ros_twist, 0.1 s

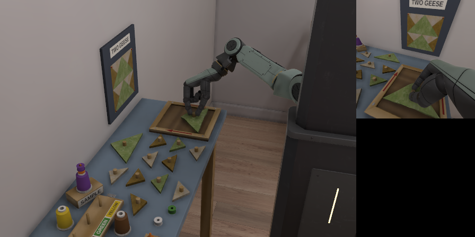R 258 440 896, -47 0 -88, 4 100 -3, 0, tips 20 41 149, 22 68 151, 8 53 83, -14 50 74. Base. Camera -932 167 1603, 82 23 -52, 27 -96 -1

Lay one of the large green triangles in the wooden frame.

twist: {linear: {x: 0.005, y: -0.036, z: -0.006}, angular: {x: 0.00, y: 0.00, z: -0.08}}
gripper: {position: 0.000}
thumb: {thumb_x: 0.000, thumb_y: 0.000, thumb_z: 0.000}
index: {index_x: 0.000, index_y: 0.000, index_z: 0.000}
middle: {middle_x: 0.000, middle_y: 0.000, middle_z: 0.000}
ring: {ring_x: 0.000, ring_y: 0.000, ring_z: 0.000}
cmd_vel: {linear: {x: 0.000, y: 0.000}, angular: {z: 0.00}}
